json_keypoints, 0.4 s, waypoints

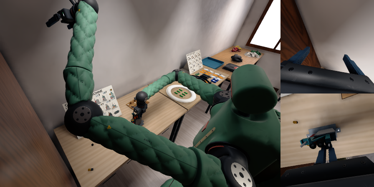R 608 -138 128, 1 0 -100, -33 -95 0, 10. L 1008 76 788, 87 18 -47, 7 -97 -24, 110. Base. Camera 297 570 950, 33 -73 -60, -89 -46 6
{"right": {"points": [606.6, -137.9, 248.3, 612.4, -123.8, 128.4, 602.7, -151.9, 128.3]}, "left": {"points": [903.9, 54.4, 844.2, 1012.5, 12.6, 772.9, 1003.4, 138.6, 803.7]}, "base": [0.0, 0.0, 0.000]}

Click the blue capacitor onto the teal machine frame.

{"right": {"points": [606.8, -137.7, 241.8, 611.1, -128.2, 121.8, 604.6, -147.1, 121.8]}, "left": {"points": [903.5, 54.5, 844.5, 1012.1, 12.6, 773.2, 1003.0, 138.6, 803.9]}}
